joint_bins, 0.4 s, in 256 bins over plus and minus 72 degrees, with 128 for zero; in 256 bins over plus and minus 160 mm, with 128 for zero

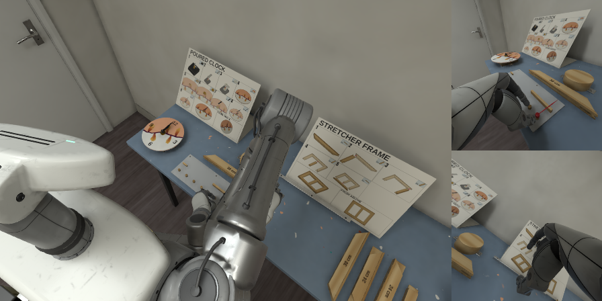R joints 101 17 -146 144 -159 114 -2, 457 -231 192, 52 -9 -85, 84 -11 53, 41, tips 12 11 130, 16 90 132, 6 47 80, -11 44 72. L joints 4 0 -70 103 -47 -106 130, 406 -41 57, 47 -24 -85, -48 -87 -3, 11, tips 15 -31 135, 16 -70 135, 7 -47 80, -11 -44 71. Torso joints 872. Base. Camera 65 -276 1004, 50 27 -82, 47 -88 -1

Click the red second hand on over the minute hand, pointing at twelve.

128 128 128 128 128 128 128 101 128 128 128 128 128 128 128 128 128 128 128 128 130 126 131 118 131 135 133 27 128 128 128 128 128 128 128 128 128 128 128 128 128 128 128 128
